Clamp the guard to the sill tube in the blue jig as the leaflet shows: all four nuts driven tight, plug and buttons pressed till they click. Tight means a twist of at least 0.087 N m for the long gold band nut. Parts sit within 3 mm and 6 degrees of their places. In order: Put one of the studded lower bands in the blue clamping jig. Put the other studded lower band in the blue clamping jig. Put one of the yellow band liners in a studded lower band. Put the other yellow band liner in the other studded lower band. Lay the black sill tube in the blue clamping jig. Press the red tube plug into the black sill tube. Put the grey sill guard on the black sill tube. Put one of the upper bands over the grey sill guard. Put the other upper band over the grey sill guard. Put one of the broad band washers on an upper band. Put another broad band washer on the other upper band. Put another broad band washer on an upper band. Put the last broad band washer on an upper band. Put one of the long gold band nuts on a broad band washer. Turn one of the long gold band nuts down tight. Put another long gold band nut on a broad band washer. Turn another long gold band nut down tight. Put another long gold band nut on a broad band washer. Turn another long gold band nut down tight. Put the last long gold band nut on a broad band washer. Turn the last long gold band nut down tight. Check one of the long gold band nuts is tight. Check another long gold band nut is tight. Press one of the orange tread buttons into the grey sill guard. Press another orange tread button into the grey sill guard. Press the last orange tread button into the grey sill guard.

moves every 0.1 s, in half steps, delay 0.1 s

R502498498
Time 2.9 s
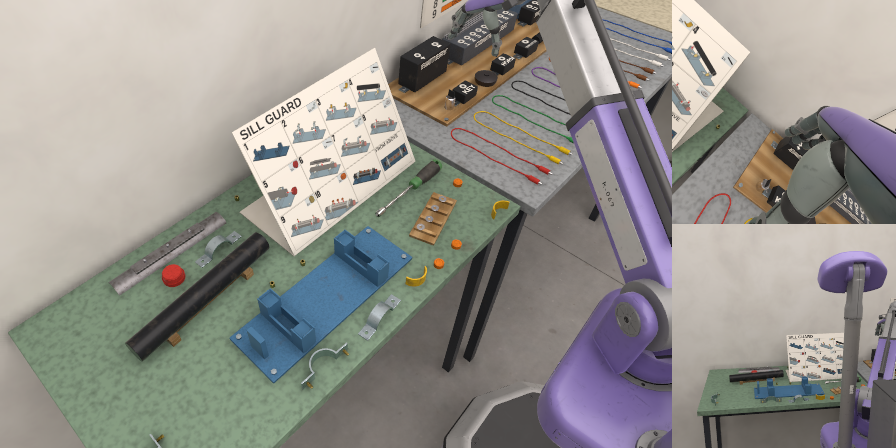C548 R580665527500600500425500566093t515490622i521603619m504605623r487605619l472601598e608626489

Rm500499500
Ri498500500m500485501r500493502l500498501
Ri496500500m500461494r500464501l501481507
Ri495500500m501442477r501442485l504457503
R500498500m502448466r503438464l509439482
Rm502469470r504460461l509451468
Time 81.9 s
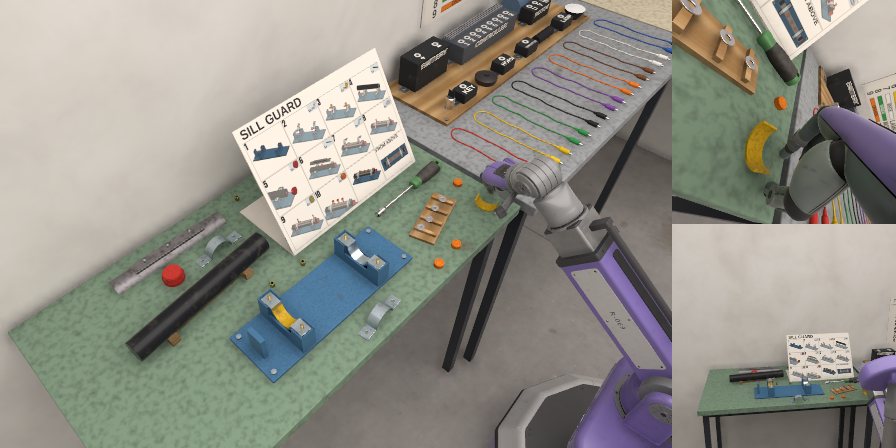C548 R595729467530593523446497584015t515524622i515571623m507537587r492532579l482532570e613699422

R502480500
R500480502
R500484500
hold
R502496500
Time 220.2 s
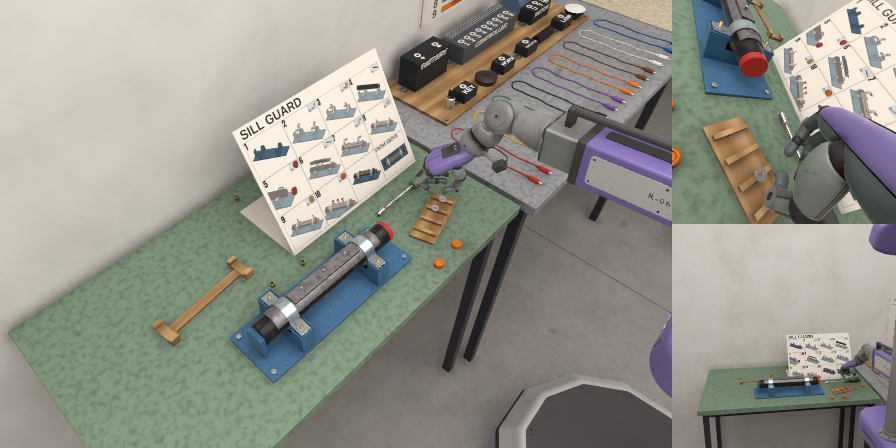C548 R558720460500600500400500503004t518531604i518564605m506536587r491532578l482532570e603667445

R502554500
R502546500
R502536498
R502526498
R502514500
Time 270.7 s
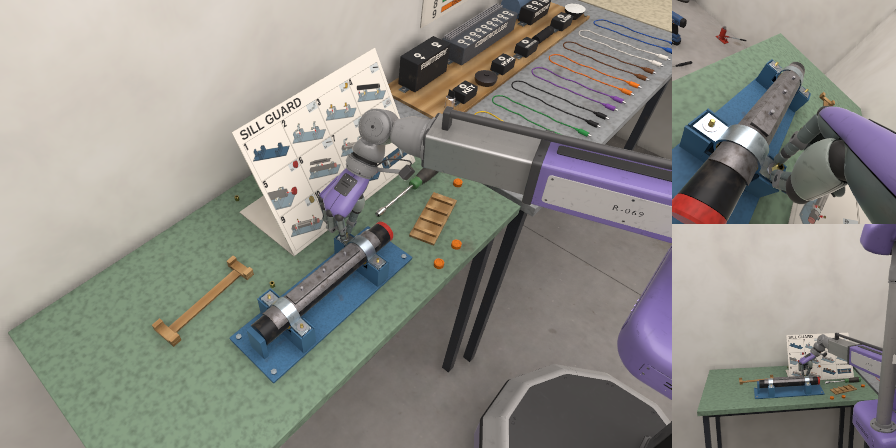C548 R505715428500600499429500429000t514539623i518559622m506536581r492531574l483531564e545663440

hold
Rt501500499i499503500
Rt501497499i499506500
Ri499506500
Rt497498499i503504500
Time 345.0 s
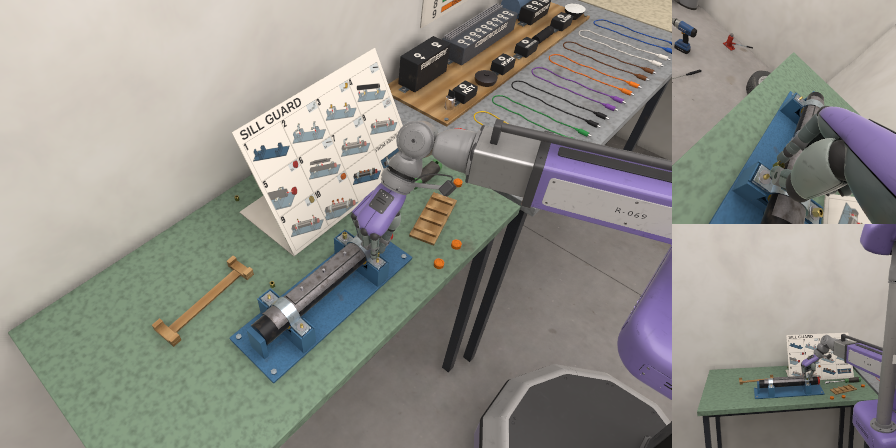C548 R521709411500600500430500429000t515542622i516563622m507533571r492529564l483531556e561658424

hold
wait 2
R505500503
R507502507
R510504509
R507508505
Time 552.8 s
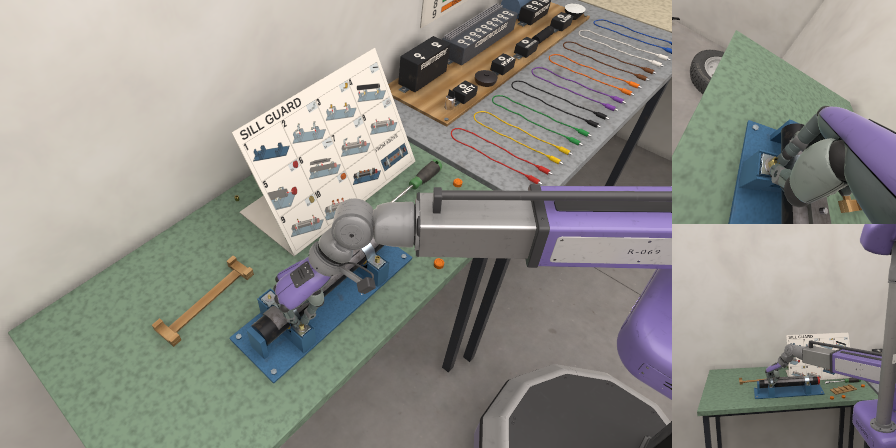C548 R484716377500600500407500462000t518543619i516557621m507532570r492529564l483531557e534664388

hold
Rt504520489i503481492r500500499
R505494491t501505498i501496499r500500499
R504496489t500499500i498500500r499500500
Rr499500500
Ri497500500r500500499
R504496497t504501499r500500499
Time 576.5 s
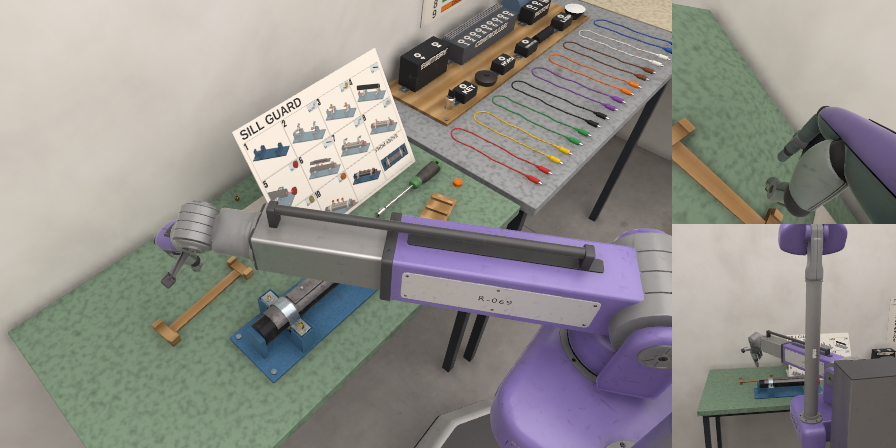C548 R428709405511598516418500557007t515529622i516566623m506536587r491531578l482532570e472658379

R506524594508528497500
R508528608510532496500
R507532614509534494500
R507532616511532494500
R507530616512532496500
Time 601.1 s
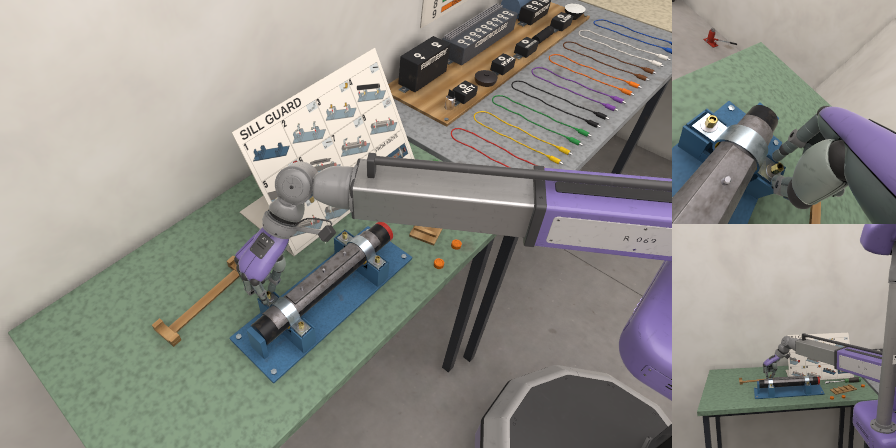C548 R468714391500600500429500429000t508536623i524561623m507535583r492530575l483532565e510663409

Rt503510498i498492498
Rt508513497i495490497
Rt509511498i496493498
hold
Rt507510497
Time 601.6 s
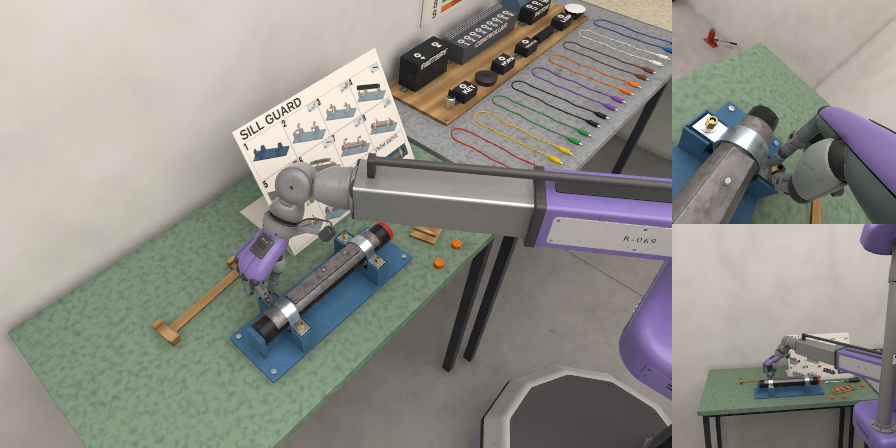C548 R468714391500600500430500429000t510538624i523554621m507537584r492530575l483532565e510663409

Ri498495498
Rt507511496i497494498
Rt507511496i496493498
Rt507511495
Ri498491497
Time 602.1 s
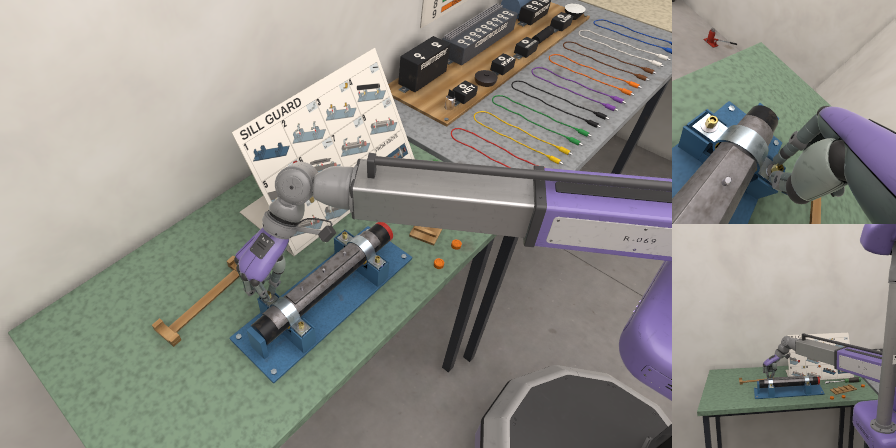C548 R468714391500600500430500429000t513538623i519557622m507536583r492530575l483532565e510663409

Rt506512495
Rt502501499i499501500
Rt501498500i499503501
Rt500496500i499505501
Rt498497500i501504501
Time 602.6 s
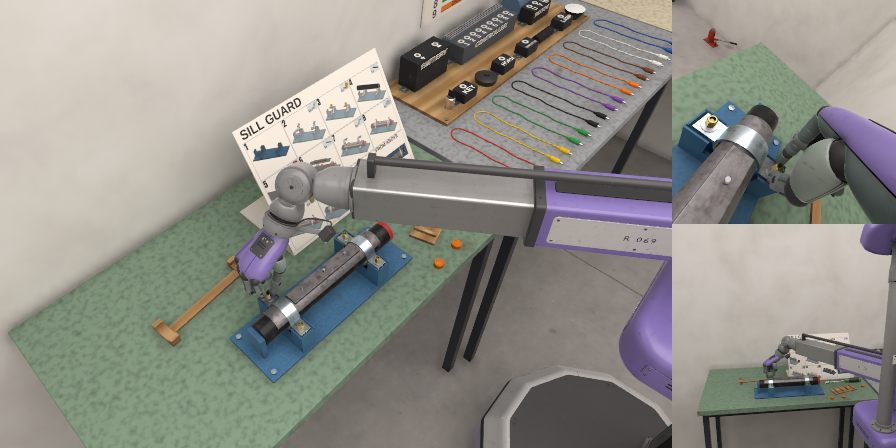C548 R468714391500600500429500429000t516536623i516560622m507535583r492530575l483532565e510663409

Rt494499500i505501501
Rt490503499i509498500
Rt490505499i510495499
Rt494506500i506494499
Rt501508499i500493498
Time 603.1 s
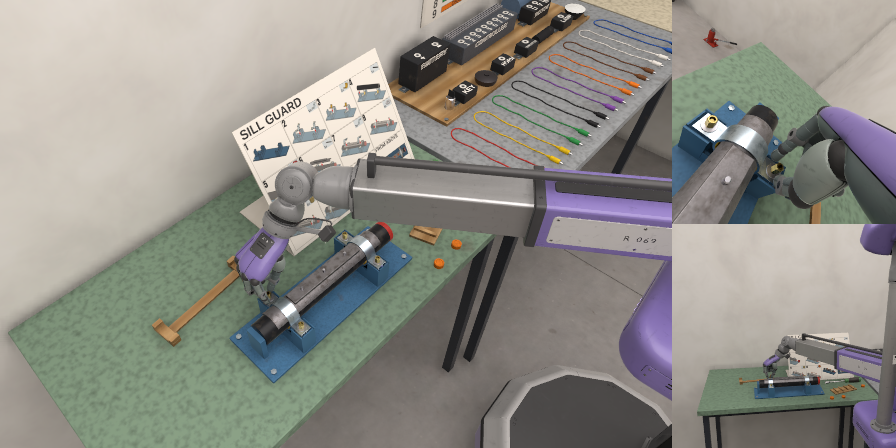C548 R468714391500600500429500429000t506536622i526560622m507535583r492530575l483532565e510663409

Rt506512498i496491497
Rt508514497i495490497
Rt508510498i497495499
Ri497495499
Rt507510497
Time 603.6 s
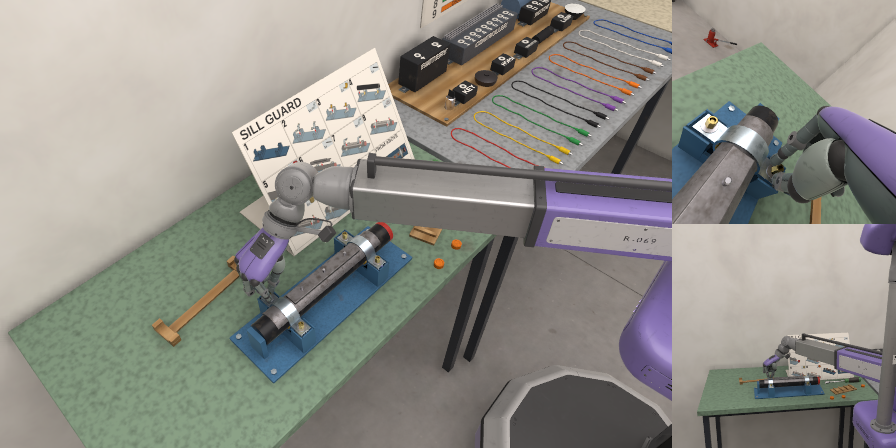C548 R468714391500600500430500429000t510538624i523554621m507537584r492530575l483532565e510663409

Rt507511496i497495498
Rt508511495i497494498
Rt508512495i497494498
hold
Ri499492497
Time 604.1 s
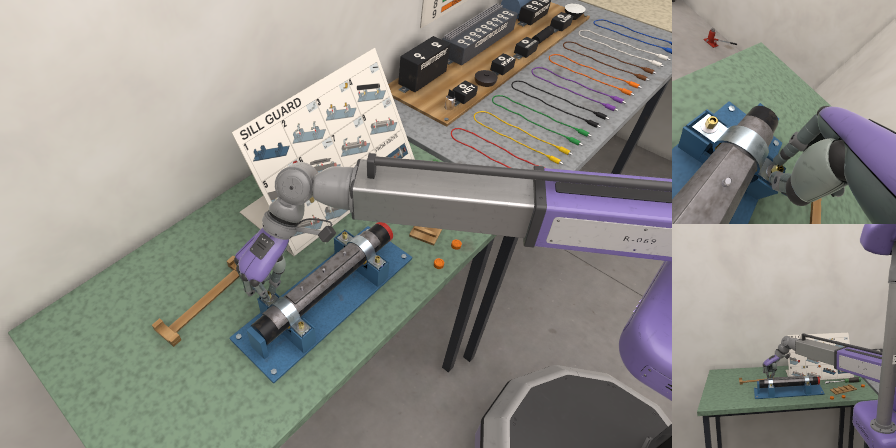C548 R468714391500600500430500429000t513537623i519557621m507536583r492530575l483532565e510663409

Rt505512495
Rt501500499i498503500
Rt501496499i498505501
Rt500496500i499505501
Rt496498500i503502501
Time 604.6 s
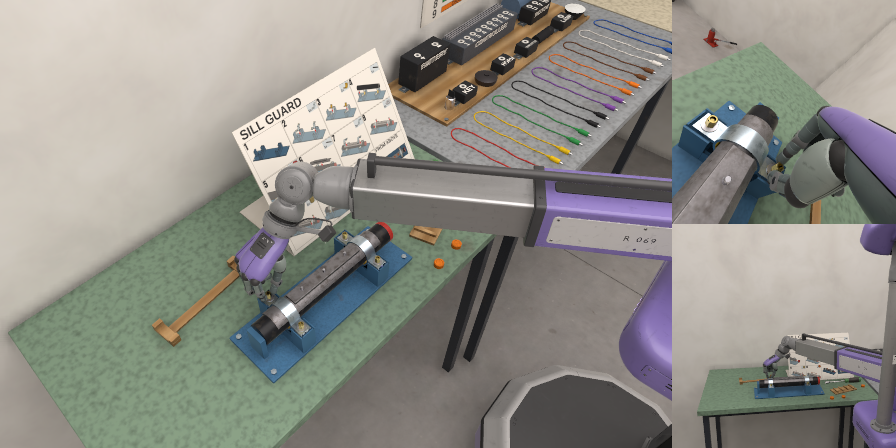C548 R468714391500600500429500429000t516536622i516562622m507535583r492530575l483532565e510663409

Rt492501500i508499500
Rt489504500i510496500
Rt492506500i508495499
Rt498507500i503494499
Rt504511498i497491498
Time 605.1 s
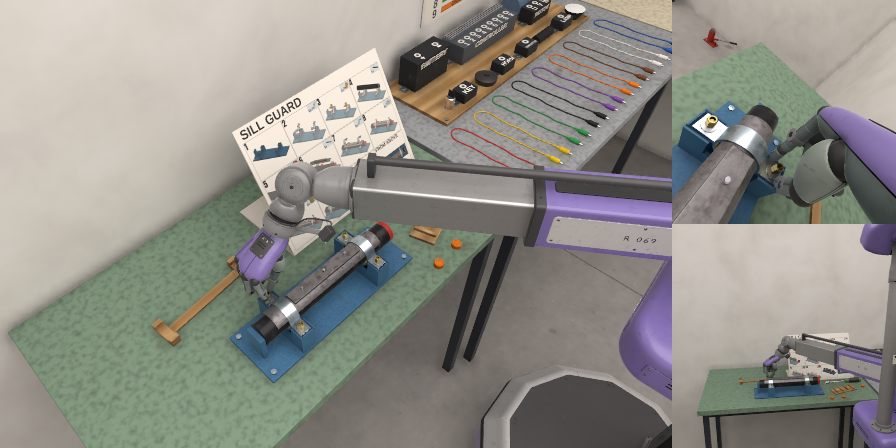C548 R468714391500600500429500429000t506536623i526559622m507536584r492530575l483532565e510663409

Rt508514497i495490497
Rt509511498i496493498
Ri497495498
Rt507510497
Rt507511496i498495498
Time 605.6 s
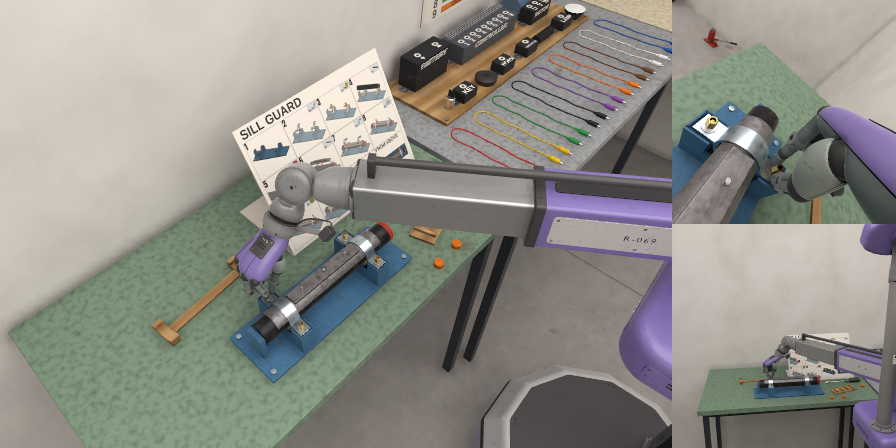C548 R468714391500600500430500429000t510537624i522554621m507537584r492530575l483532565e510663409

Ri497495498
Rt507512495i497494498
Rt507512495
Rt507513495i498493498
hold
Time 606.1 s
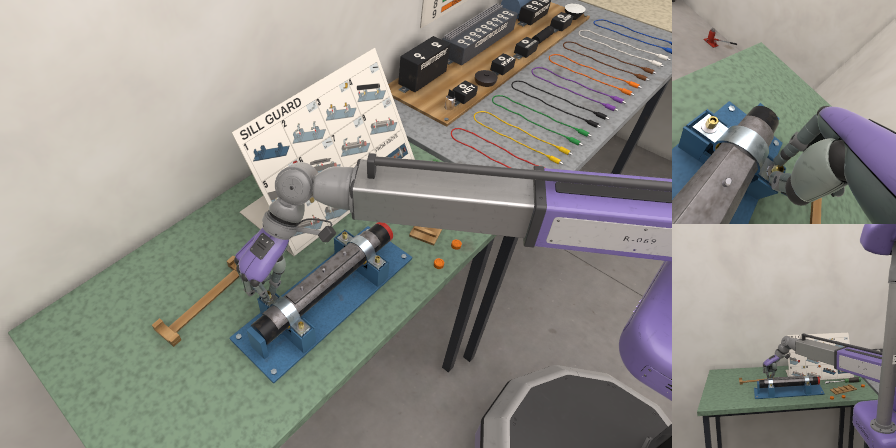C548 R468715391500600500430500429000t514537623i518557621m507536583r492530575l483532565e510663409

Rt502501499i498502500
Rt501498499i499505501
Rt500497499i499505501
Rt498497500i502503501
Rt493499500i506501501
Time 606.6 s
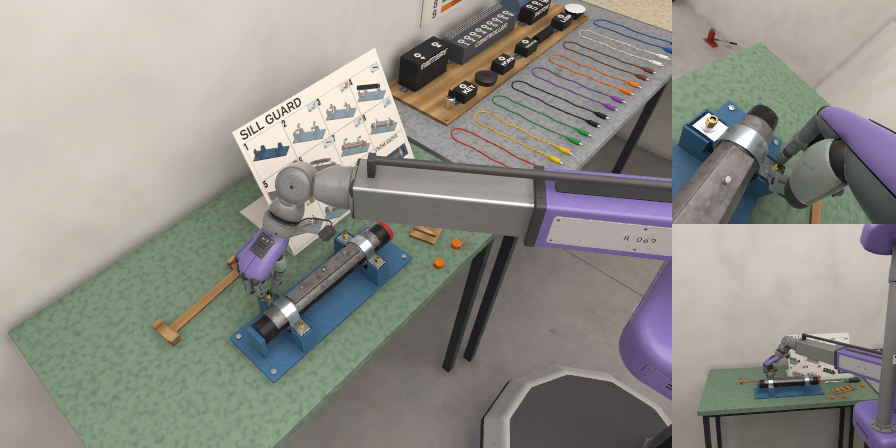C548 R468714391500600500429500429000t516535622i516562622m507535583r492530575l483532565e510663409

Rt489503500i509497500
Rt490506500i509495499
Rt495507500i504494499
Rt502509499i499493498
Rt507513497i496490497
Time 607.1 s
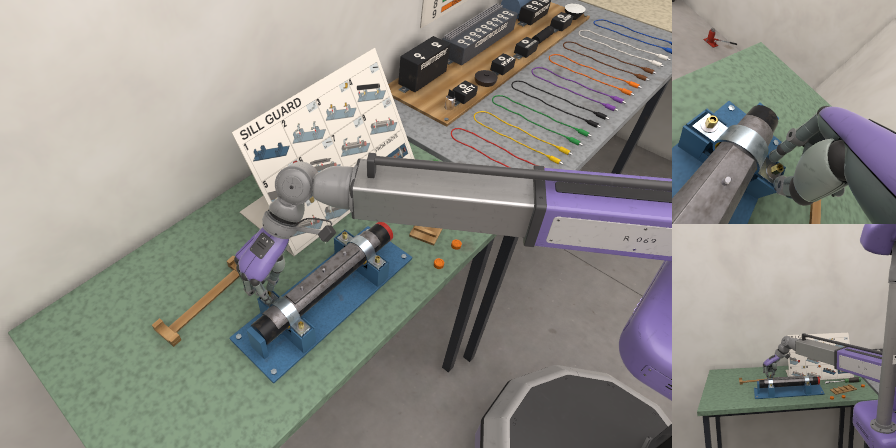C548 R468714391500600500429500429000t506536624i526557622m507536584r492530575l483532565e510663409

Rt509514496i496491497
Rt508510497i497495498
hold
Rt507510497i497495499
Rt507511496
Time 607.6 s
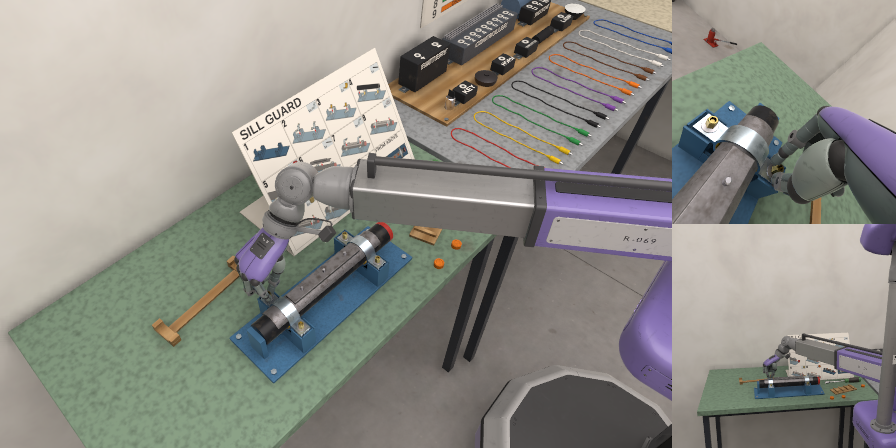C548 R468714391500600500430500429000t510538623i522555621m507537584r492530575l483532565e510663409

Rt507511496i497493498
Rt507511495
Rt507512495i498492497
hold
hold
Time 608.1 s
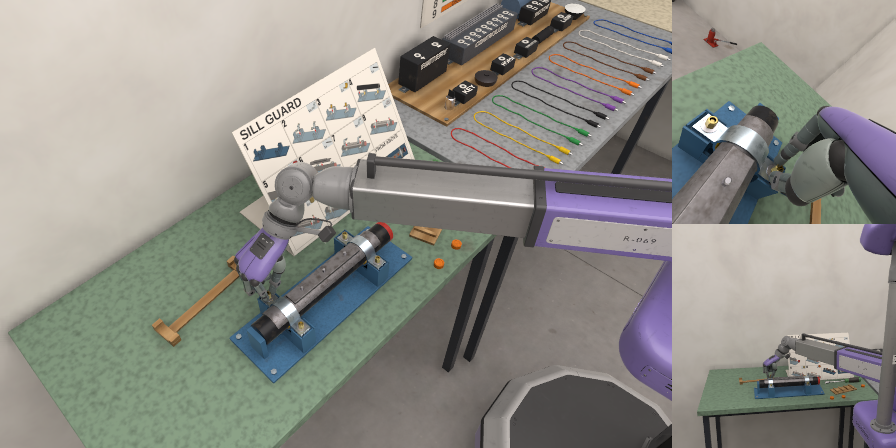C548 R468715391500600500430500429000t515537623i518557621m507536583r492530575l483532565e510663409

Rt501499499i498503500
Rt501496499i499505501
Rt499496499i500505501
Rt495498500i504502501
Rt491502500i508498500
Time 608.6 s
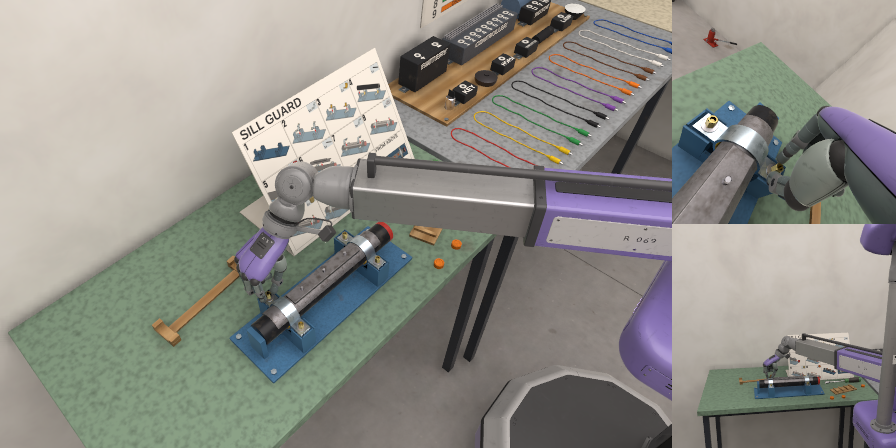C548 R468714391500600500429500429000t515534622i517563622m507535583r492530575l483532565e510663409

Rt489505500i509496499
Rt493506500i507495499
Rt499508500i501494499
Rt505511498i497491498
Rt508514497i495490497
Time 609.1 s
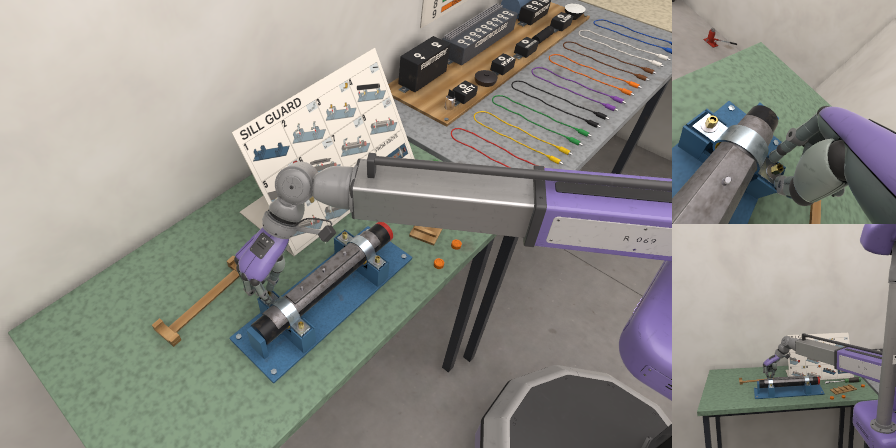C548 R468714391500600500429500429000t506537623i526556622m507536584r492530575l483532565e510663409

Rt509511498i497494498
hold
Rt508510497i498496499
Rt507511496i497495498
Rt507511495
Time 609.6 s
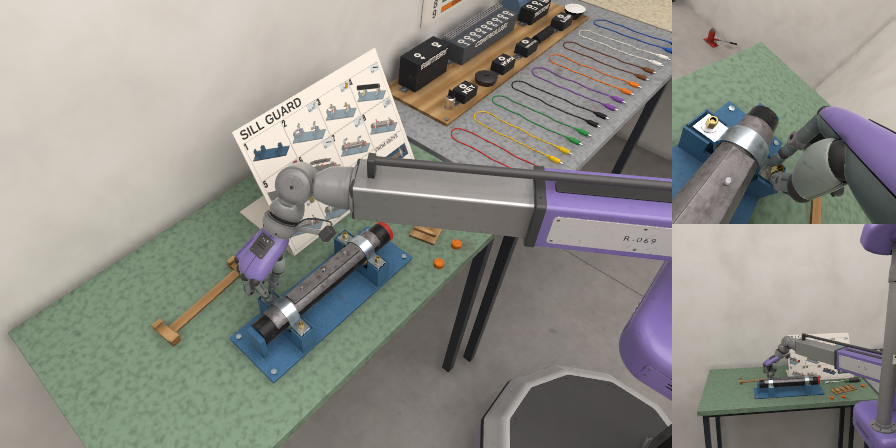C548 R468714391500600500430500429000t511537624i522555621m507537584r492530575l483532565e510663409

Rt507512495i497493497
Rt507512495
Ri498492497
hold
Rt501500499i498502500
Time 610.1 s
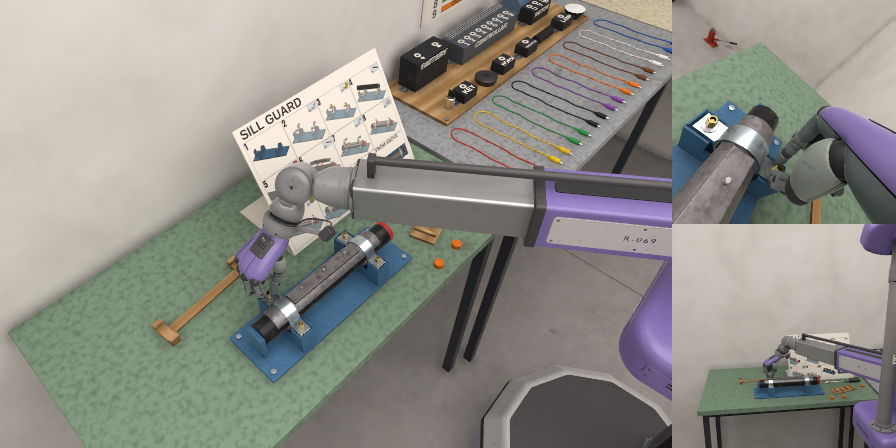C548 R468715391500600500430500429000t516538623i517558621m507535583r492530575l483532565e510663409

Rt500497499i499505501
Rt500496499i499505501
Rt497498500i503503501
Rt493500500i507500501
Rt489504500i510496500
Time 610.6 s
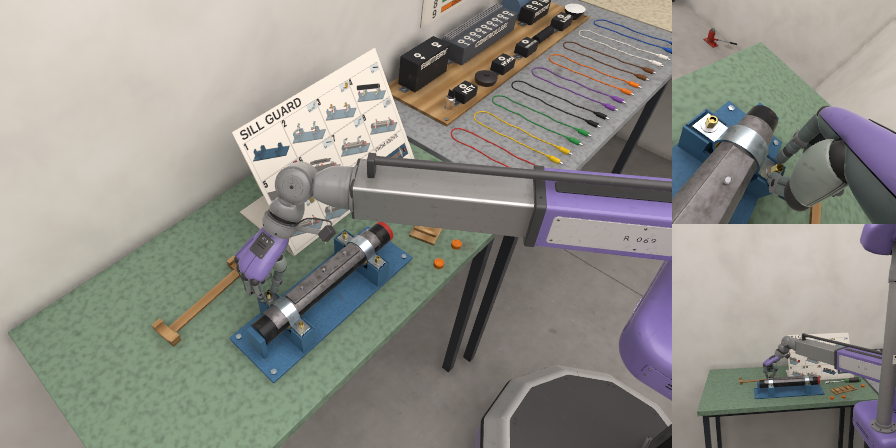C548 R468714391500600500429500429000t515534622i517563622m507535583r492530575l483532565e510663409

Rt490505500i508495499
Rt496507500i503494499
Rt503510499i498492498
Rt508513497i496490497
Rt509511498i496493498
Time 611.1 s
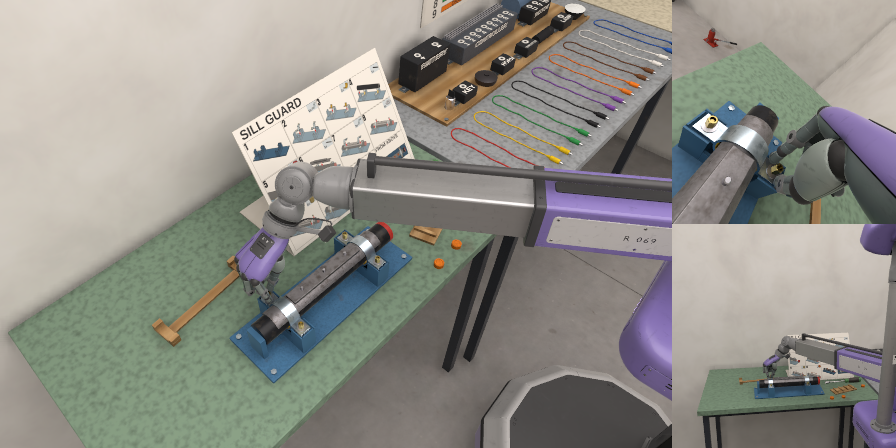C548 R468714391500600500429500429000t507537623i525555621m507537584r492530575l483532565e510663409

hold
Rt507510497
Rt507511496i497495498
Rt507511496
Rt508511496i497494498
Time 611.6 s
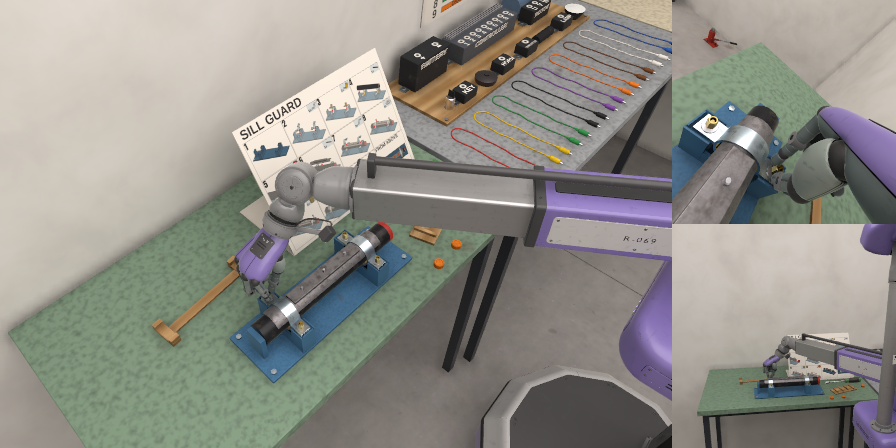C548 R468714391500600500430500429000t511537623i521555621m507537584r492530575l483532565e510663409

Rt507512495i497493497
Rt507512495
Ri499491497
Rt501501499i499501500
Rt500498499i499503501
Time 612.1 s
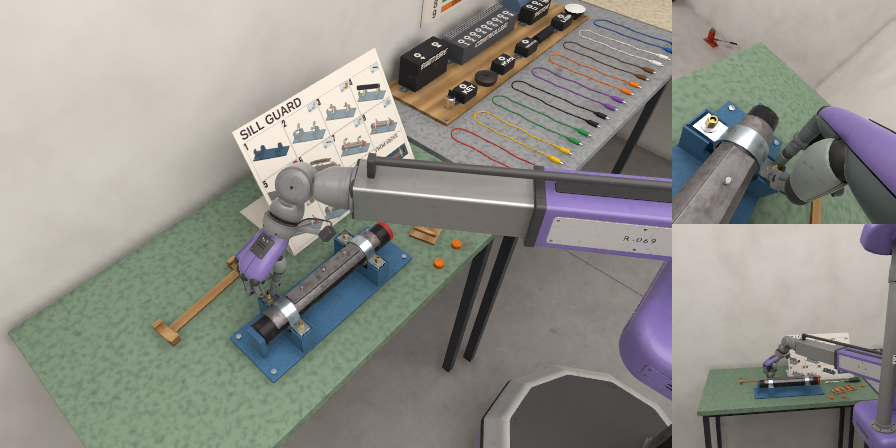C548 R468715391500600500430500429000t516538623i516558621m507535583r492530575l483532565e510663409

Rt500496499i499505501
Rt499497500i501504501
Rt494499500i505501501
Rt490503500i509497500
Rt489505500i509495499
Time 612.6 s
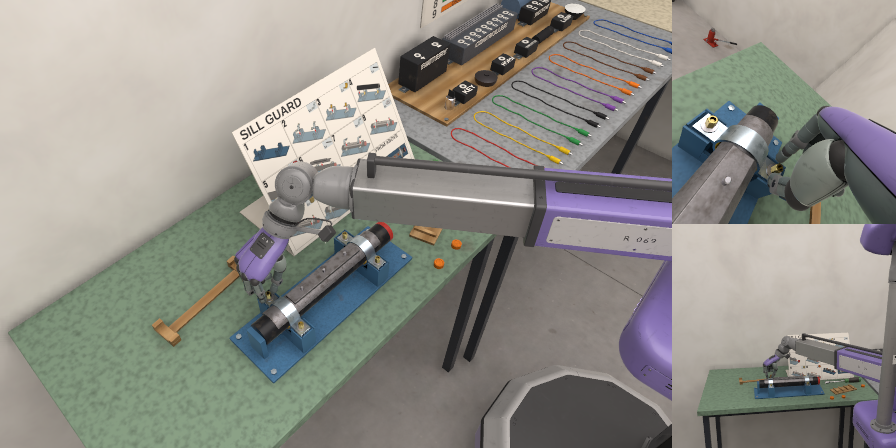C548 R468714391500600500429500429000t513534622i519563623m507535583r492530575l483532565e510663409

Rt494506500i506494499
Rt501508499i500493498
Rt506512498i496491498
Rt508514497i495490497
Rt508510498i497495499
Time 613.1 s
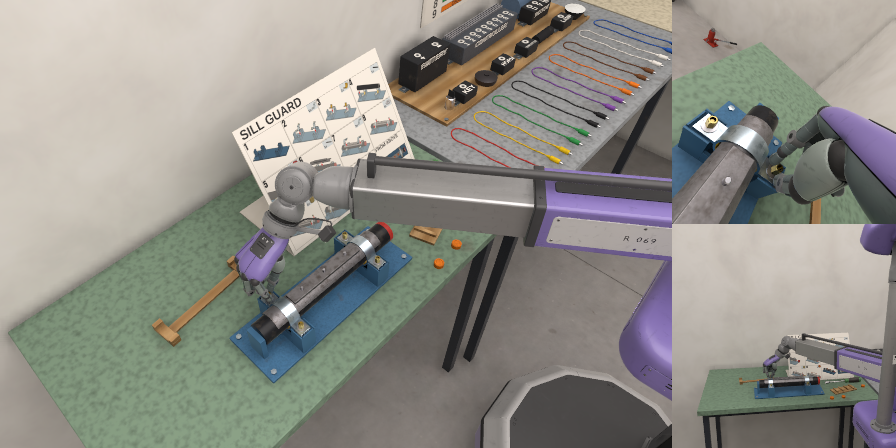C548 R468714391500600500430500429000t508538623i524554621m507537584r492530575l483532565e510663409

hold
Rt508510497i498496499
Rt508511496
Rt508511495i497495498
Rt508512495i497494498
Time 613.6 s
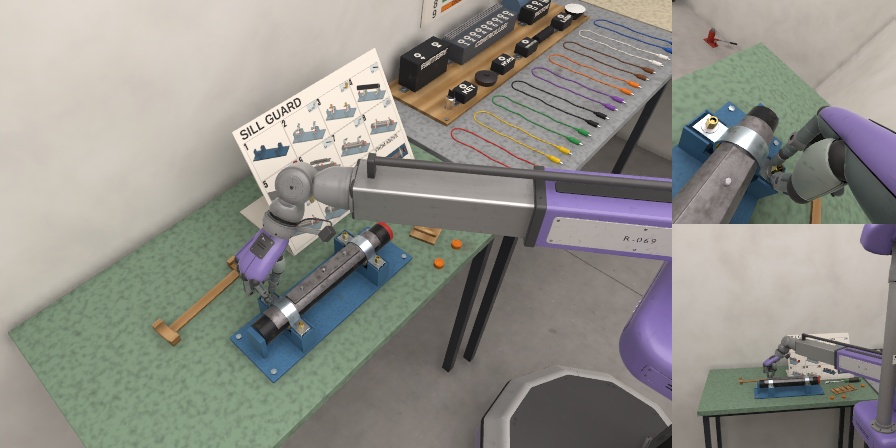C548 R468714391500600500430500429000t511537623i521555621m507536584r492530575l483532565e510663409

Ri497493497
hold
Rt505512495
Rt501499499i499502500
Rt501496499i499505501
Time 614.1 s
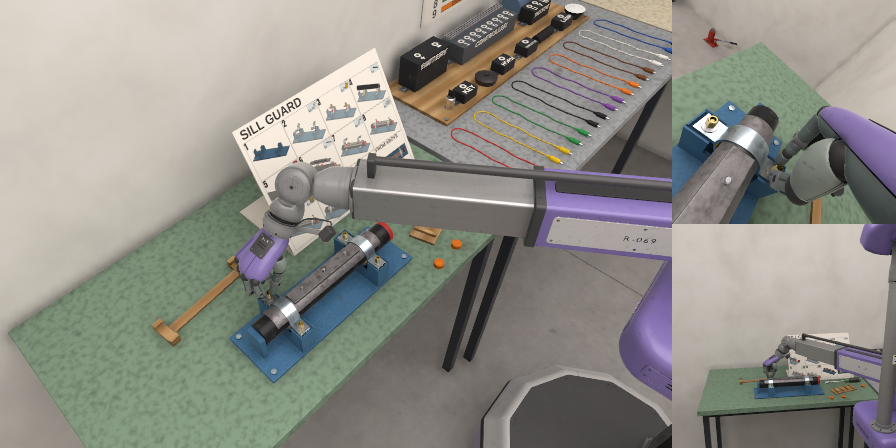C548 R468715391500600500430500429000t516538623i517558621m507535583r492530575l483532565e510663409

Rt500496499
Rt496498500i503503501
Rt492501500i508499500
Rt489505500i510496500
Rt492506500i508494499
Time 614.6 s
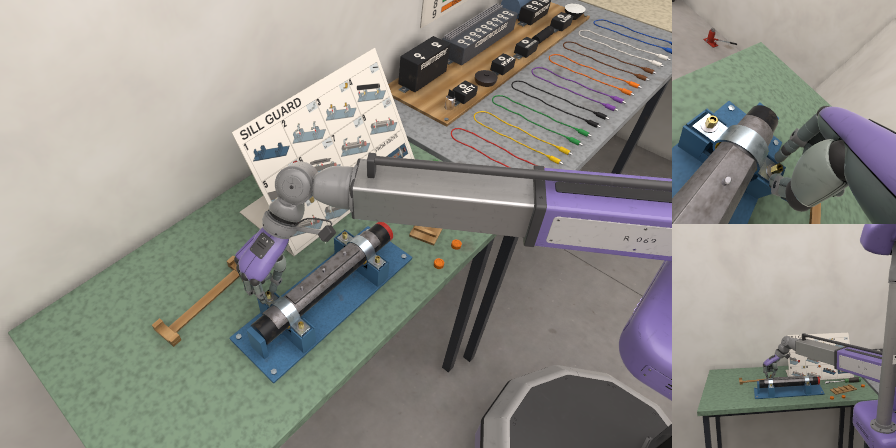C548 R468714391500600500429500429000t509535622i523561622m507535583r492530575l483532565e510663409

Rt498507500i502494499
Rt504510499i497492498
Rt508513497i495490497
Rt509511498i496494498
hold
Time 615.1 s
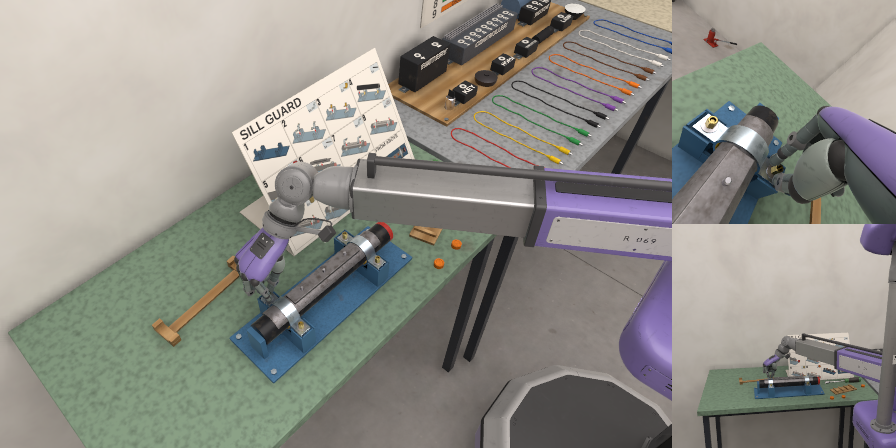C548 R468714391500600500430500429000t509538623i523553621m507537584r492530575l483532565e510663409

Rt507510497
Rt507511496i497496498
Rt507511495i497495498
Rt508512495i497494498
hold
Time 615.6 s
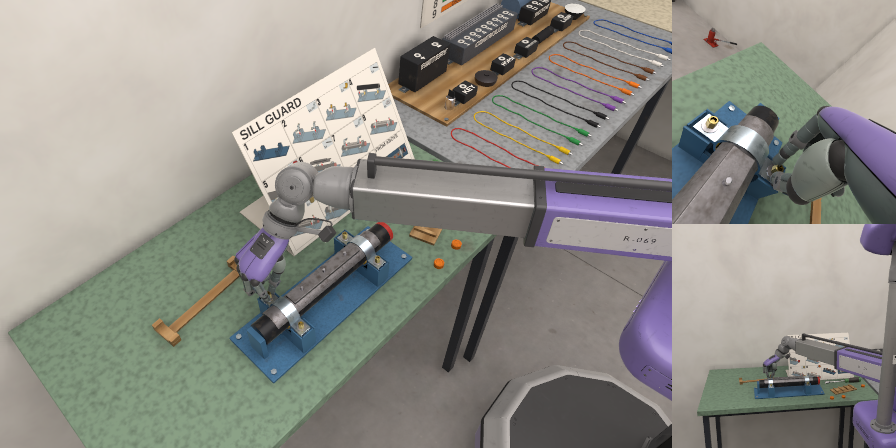C548 R468715391500600500430500429000t512538623i520557621m507536583r492530575l483532565e510663409

Ri498492497
Rt505512495i499491497
Rt502501499i499502500
Rt501497499i500504501
Rt500496499i499505501
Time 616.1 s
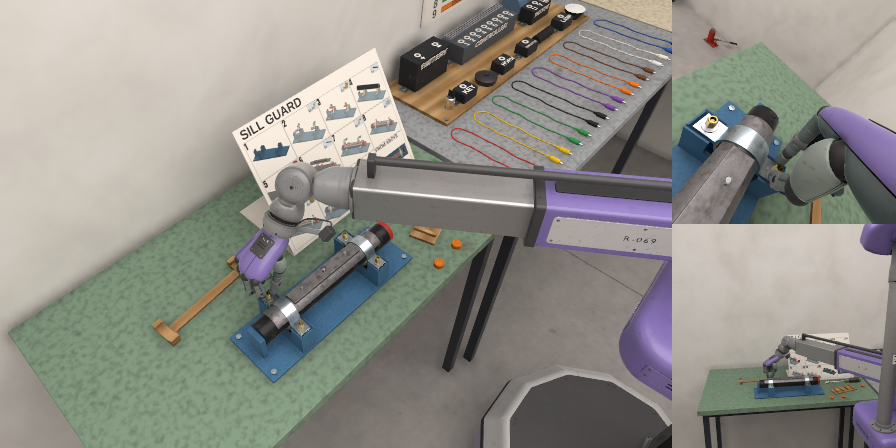C548 R468715391500600500430500429000t516537623i516559622m507535583r492530575l483532565e510663409

Rt498497500i501503501
Rt493500500i505500500
Rt490503500i510497500
Rt490506500i510495499
Rt495506500i505495499
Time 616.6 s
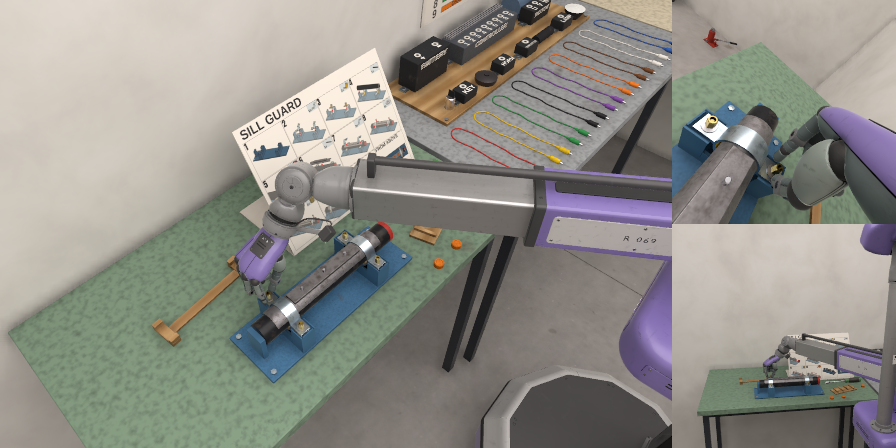C548 R468714391500600500429500429000t508536622i523561622m507535583r492530575l483532565e510663409

Rt502509499i499492498
Rt507513497i495490497
Rt508514497i495490497
Rt508510498i497495499
hold
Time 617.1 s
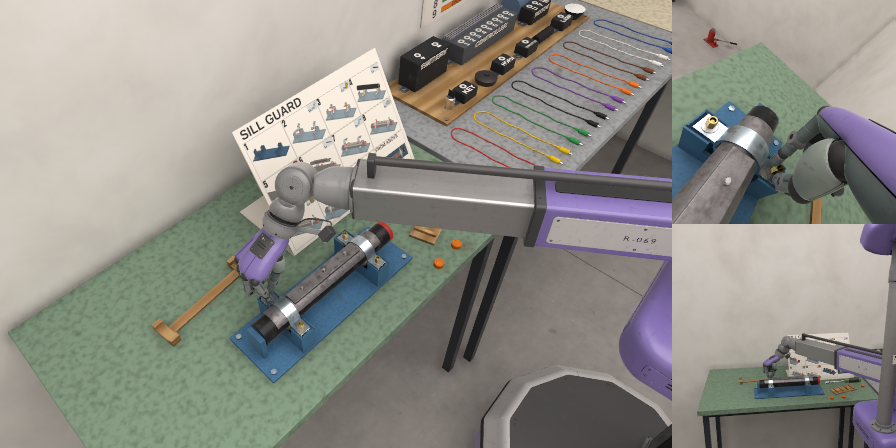C548 R468714391500600500430500429000t509538623i523553621m507537584r492530575l483532565e510663409

Rt508510497i498496499
Rt508511496i497495498
Ri497495498
Rt508512495i497493498
Ri498492497
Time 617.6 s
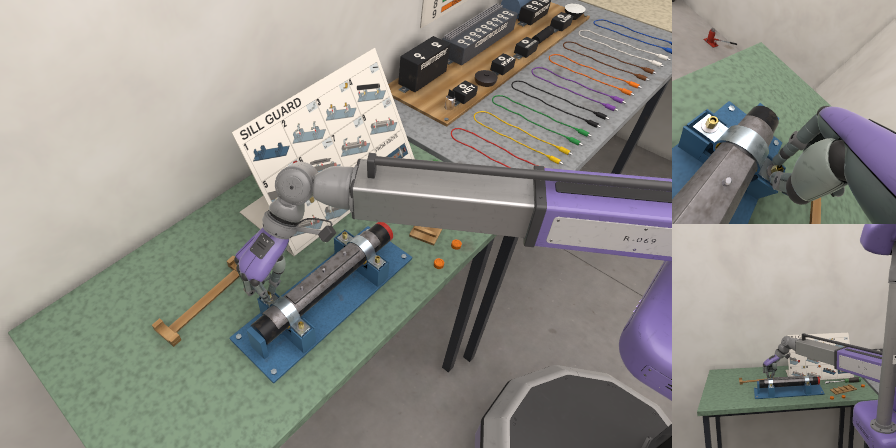C548 R468714391500600500430500429000t513537623i519557621m507536584r492530575l483532565e510663409

Rt506512495
hold
Rt501499499i498503501
Rt501496499i499506501
Rt500497499
